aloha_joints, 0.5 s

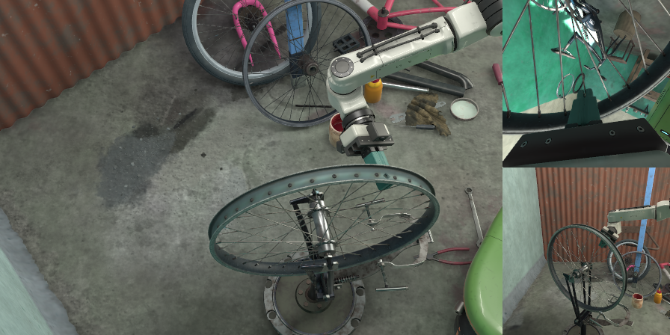R joints 65 20 -116 90 99 -90 -130, 453 283 775, -76 63 -17, -47 -72 -51, 3. Torso joints 508. Camera 266 839 1761, 38 -38 -84, -82 -56 -11
[1.132, 0.357, -2.018, 1.578, 1.733, -1.565, -2.272, 0.03, 0.508]

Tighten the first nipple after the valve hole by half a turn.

[1.437, 0.392, -2.282, 1.495, 2.022, -1.379, -2.433, 0.00, 0.508]
